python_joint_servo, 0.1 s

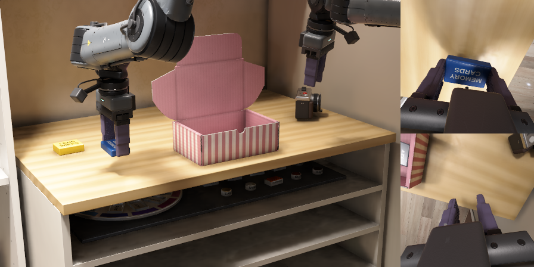R joints -17 4 -8 114 8 -87 -29, 369 -223 161, 17 0 -98, 48 -87 9, 32. L joints 3 16 0 79 -60 -71 -32, 412 301 65, 4 0 -100, -100 1 -4, 70. Torso joints 644. Base. Camera -919 840 527, 83 -47 -29, -50 -87 -1
right.servo_j([-0.289, 0.063, -0.131, 1.987, 0.146, -1.520, -0.511])
right.gripper.move(0.032)
left.servo_j([0.051, 0.282, -0.001, 1.382, -1.040, -1.239, -0.567])
left.gripper.move(0.070)
torso.move(0.644)
base.move(0.000, 0.000, 0.000)

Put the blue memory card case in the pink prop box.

right.servo_j([-0.289, 0.064, -0.132, 1.987, 0.146, -1.520, -0.510])
left.servo_j([-0.062, 0.268, -0.056, 1.630, -1.003, -1.274, -0.484])
left.gripper.move(0.064)
